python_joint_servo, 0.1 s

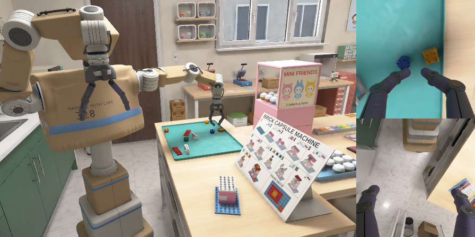R joints 148 -8 -112 72 -85 62 71, 343 -55 419, 0 0 -100, 0 100 0, 126, tips 0 -74 146, 0 74 147. L joints 71 101 -116 42 -58 35 -77, 14 782 71, -1 0 -100, 47 88 0, 18, tips 0 18 146, 0 -17 147. Torso joints 545. Base. Camera 1054 -286 629, -77 55 -33, 60 80 -4
right.servo_j([2.580, -0.137, -1.951, 1.263, -1.481, 1.087, 1.242])
right.gripper.move(0.126)
right.move_thumb(0.000, -0.074, 0.146)
right.move_index(0.000, 0.074, 0.147)
left.servo_j([1.235, 1.755, -2.027, 0.740, -1.007, 0.604, -1.342])
left.gripper.move(0.018)
left.move_thumb(0.000, 0.018, 0.146)
left.move_index(0.000, -0.017, 0.147)
torso.move(0.545)
base.move(0.000, 0.000, 0.000)

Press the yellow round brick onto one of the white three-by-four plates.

right.servo_j([2.579, -0.136, -1.954, 1.262, -1.480, 1.086, 1.241])
left.servo_j([1.235, 1.755, -2.025, 0.741, -1.008, 0.602, -1.343])
base.move(-0.037, 0.016, 0.000)
